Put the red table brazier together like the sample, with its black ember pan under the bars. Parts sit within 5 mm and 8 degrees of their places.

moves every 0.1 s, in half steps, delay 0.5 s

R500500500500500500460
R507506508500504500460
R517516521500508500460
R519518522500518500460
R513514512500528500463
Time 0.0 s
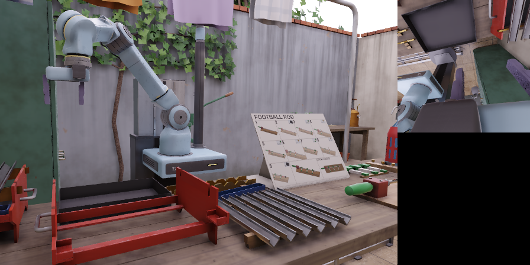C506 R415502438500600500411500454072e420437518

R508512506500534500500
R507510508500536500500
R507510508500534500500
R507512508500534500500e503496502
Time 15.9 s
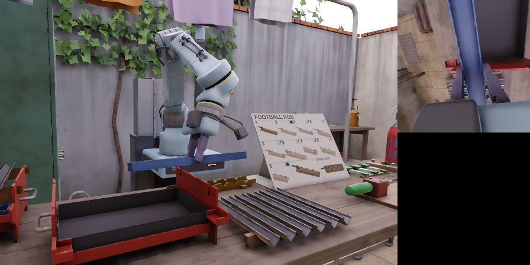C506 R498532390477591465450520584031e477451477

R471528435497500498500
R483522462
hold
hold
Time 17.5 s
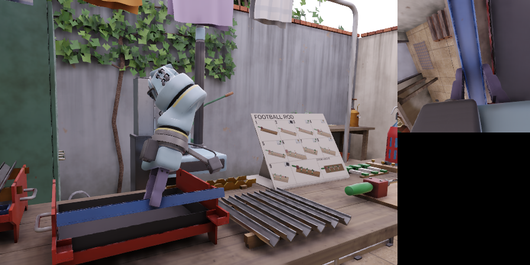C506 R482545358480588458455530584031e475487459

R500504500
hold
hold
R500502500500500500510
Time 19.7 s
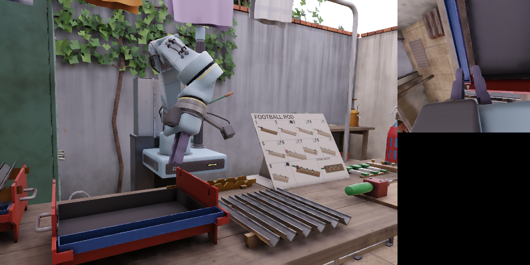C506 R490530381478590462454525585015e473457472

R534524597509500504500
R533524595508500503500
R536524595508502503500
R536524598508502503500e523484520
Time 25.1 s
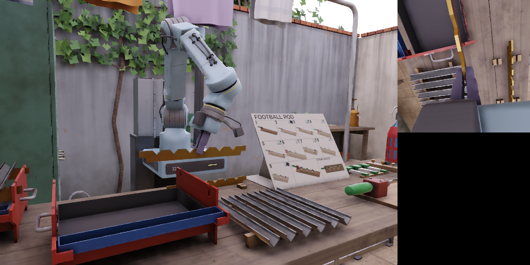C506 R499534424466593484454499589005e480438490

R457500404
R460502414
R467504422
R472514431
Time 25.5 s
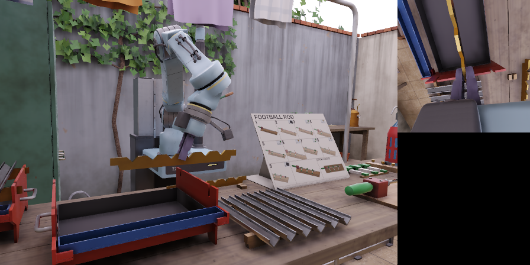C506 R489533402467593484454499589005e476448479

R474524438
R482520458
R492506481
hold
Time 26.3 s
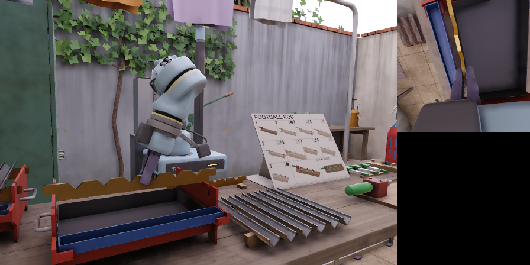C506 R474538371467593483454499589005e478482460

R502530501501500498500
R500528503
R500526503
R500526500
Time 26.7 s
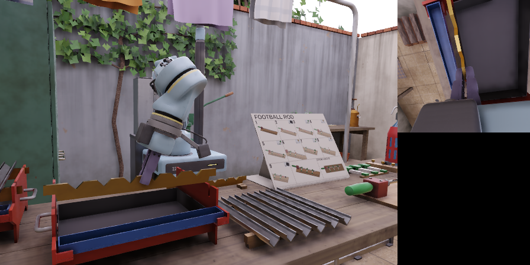C506 R475538371467593483453499588005e478483460

R500524500
R500518500
R500510500
hold
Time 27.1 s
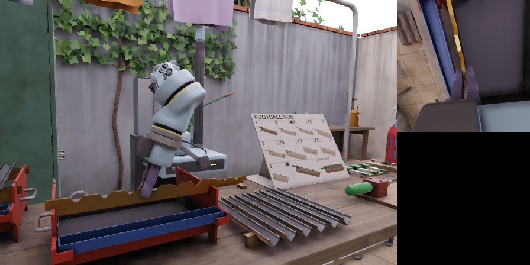C506 R475545371467593483453499588005e477484460

hold
R500500500500500500510
R500500500500500500507
hold
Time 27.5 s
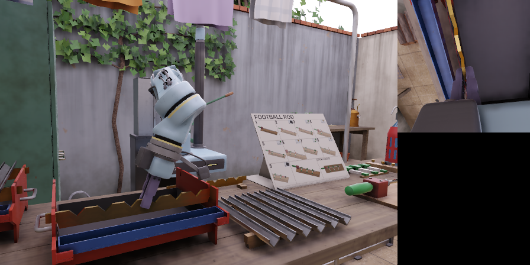C506 R475550371467593483453499588005e477486459

hold
R504490501
R513470500
R517450511500500500503
R517438533e489428524
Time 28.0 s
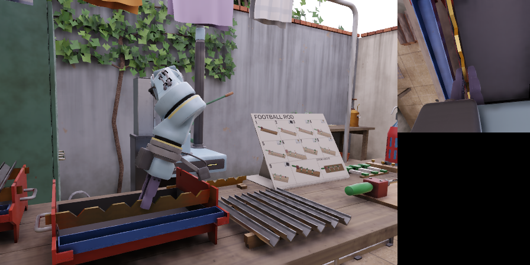C506 R475550371467593483453499588013e477486459

R518444556501500498500
R523464573504500495500
R530484583506500492500
R533494593506500489500
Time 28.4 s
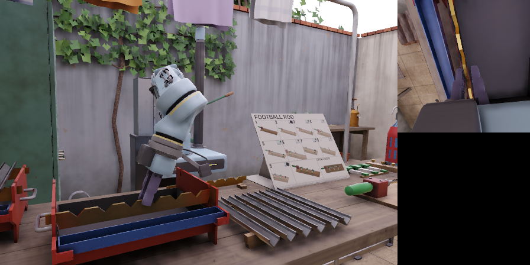C506 R476547371467593483453499588013e478486459

R533502598507502488500
R534508601507502488500
R534512601506500489500e480446543
R534512601507500490500e483452542
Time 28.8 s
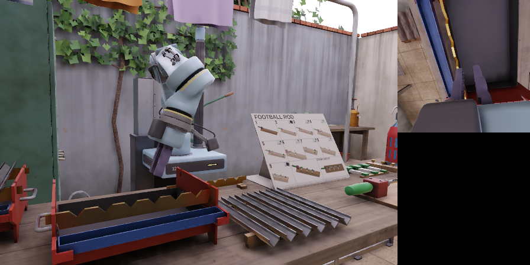C506 R480536382469594484453499588016e474467466

R535512599507500490500e490458540
R535512599506500489500
R534510601504500491500
R534510601506500492500
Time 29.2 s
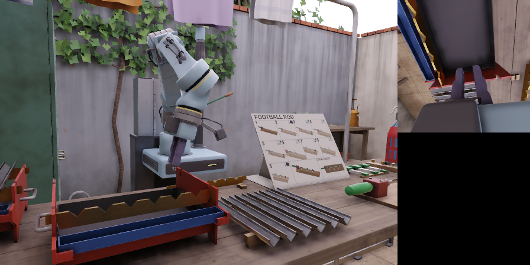C506 R488536403477597488453500588016e470451477

R534512601507500490500
R533514598506500489500e499474532
R533516598506500489500e497478528
R535522599508500486500
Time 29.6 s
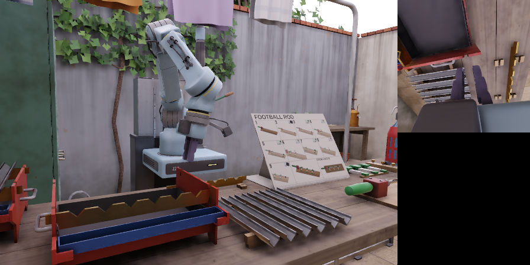C506 R495539426484598492453500588016e468441486

R534532594508500486500
R530550583506500492500
R525566572
R516578548501500498500
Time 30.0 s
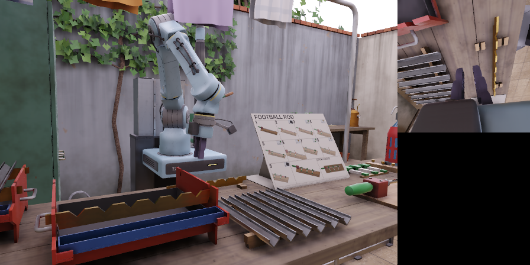C506 R503541448491599495453500589016e469433495

R508574529
R503542512
R502514504
hold
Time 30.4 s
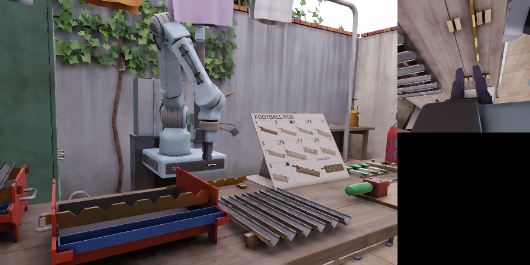C506 R510549469500600500454500589016e472431498

hold
hold
R498502499
R498514499e503510490
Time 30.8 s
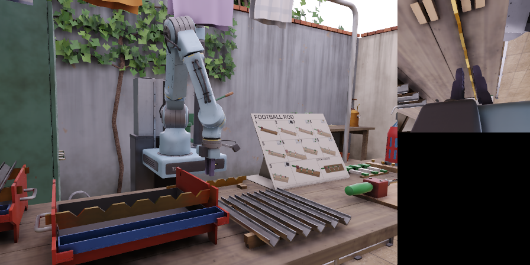C506 R513563476500600500454500589016e483436492

R500528500
R500530500
R500526503
R496520505
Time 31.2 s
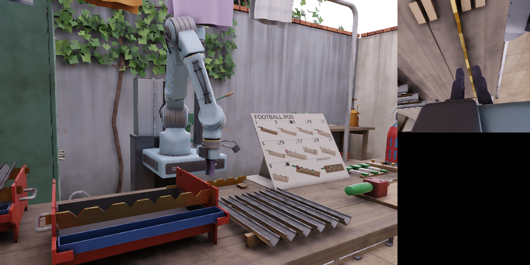C506 R513563476500600500454500589016e483437491

R495516506
hold
R500502503
hold
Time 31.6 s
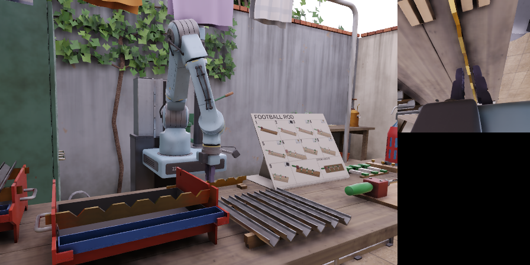C506 R512568476500600500454500589016e486440488

R500500500
R498500499500500500484
hold
hold
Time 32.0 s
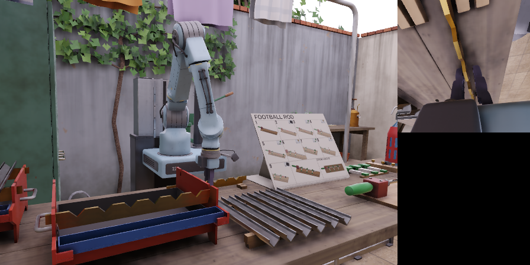C506 R512571477500600500454500589016e491441488

hold
hold
hold
hold
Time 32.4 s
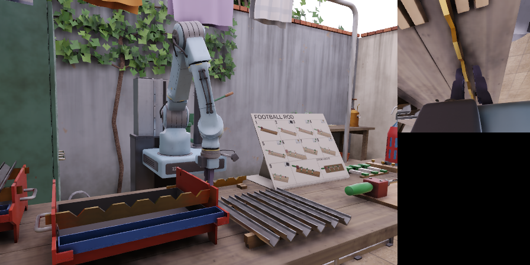C506 R512571477500600500454500589016e491441488

hold
hold
hold
R500496500
R500480500
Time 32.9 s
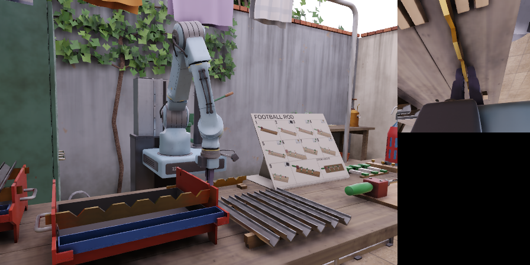C506 R512571477500600501454500589005e491441488

R500460497
R491440488
R481426473
R464428455e411476528
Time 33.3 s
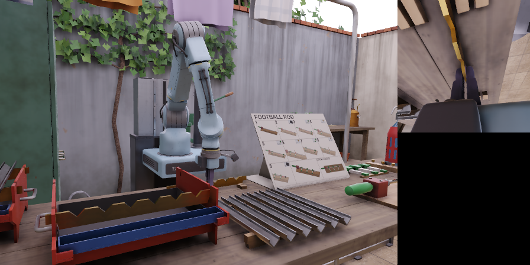C506 R512571477500600501454500589005e491441488

R453438436e415486519
R444450425e429498511
R439458418e438504506
R437464417e448510498
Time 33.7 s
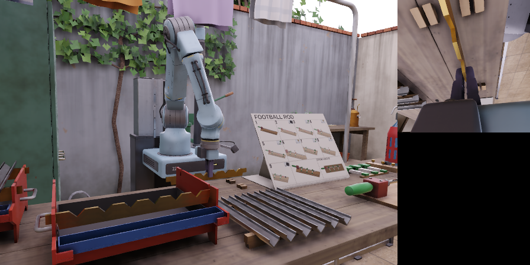C506 R511561475500600500454500589005e482437491

R436468416e455514493
R436470416e458520488
R437470414e462522487
R439470416e469524484
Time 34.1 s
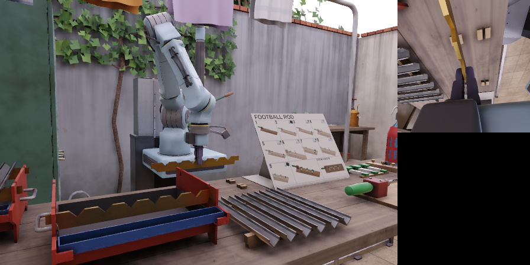C506 R500548461500600501454500589005e464433496

R439472418e473526479
R437472417499500502500e475528476
R437472417e478534473
R436476416
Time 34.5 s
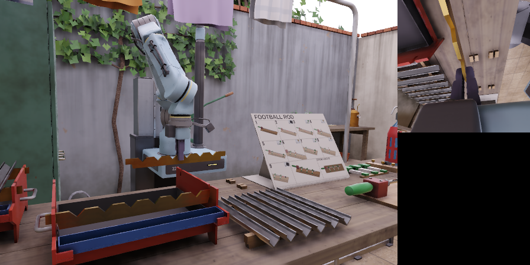C506 R485541443500600501454499589005e453436495

R436484416
R446504426
R458522440
R477518467
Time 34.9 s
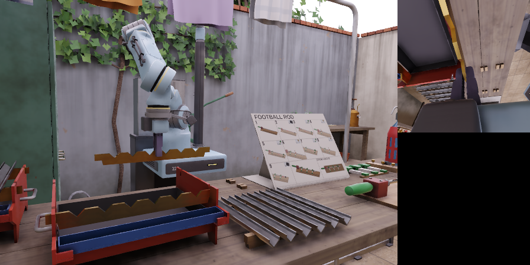C506 R472535424500600501453499588005e447442490

R493506490
hold
R502498501
hold
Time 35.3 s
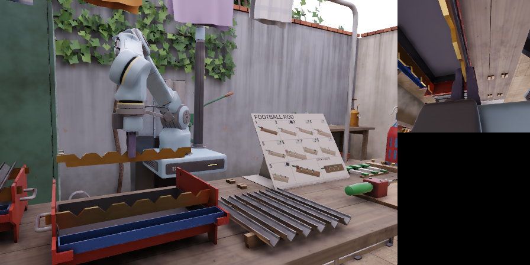C506 R458534407500600501453499588005e443452482

hold
hold
R502496501
hold
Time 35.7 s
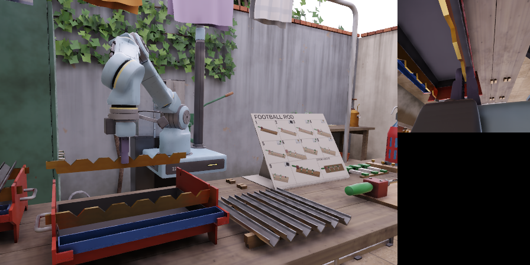C506 R457536404500600500453499588005e443456479

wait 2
R500512500498498499500
R498528499
R498534499
R500530500
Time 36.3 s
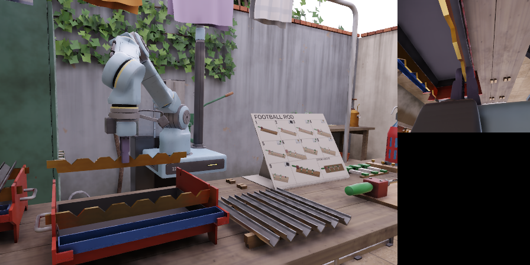C506 R457536404500600500453500589005e443456480

R500526500e490516493
R500526500
R500524500
R502520501
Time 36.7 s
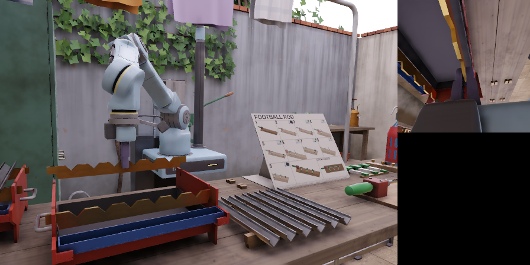C506 R457540404500600500453500588005e442457479

R500510500
hold
hold
R500502500500500500510
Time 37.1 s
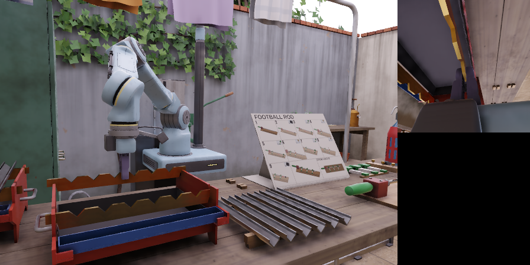C506 R457546404500600500453500588005e441460477

R500502500500500500507
hold
hold
R500496500
R501476498
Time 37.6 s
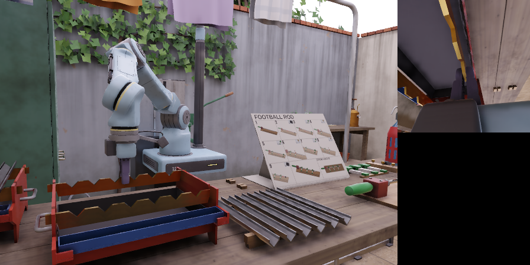C506 R457548404500600500453500588005e441461476

R508454496500500500520
R527440501
R546438505
R558454509499494502500
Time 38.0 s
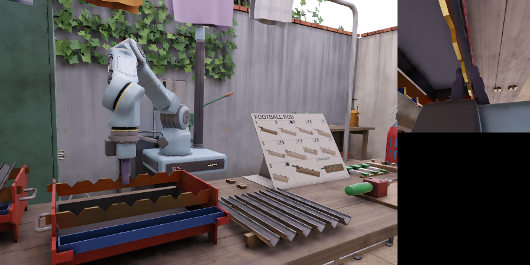C506 R457549404500600500453500588013e441462476

R560476508497488500500e521482506
R549492505494478501500
R536498505490468503500
R535500504490464503500
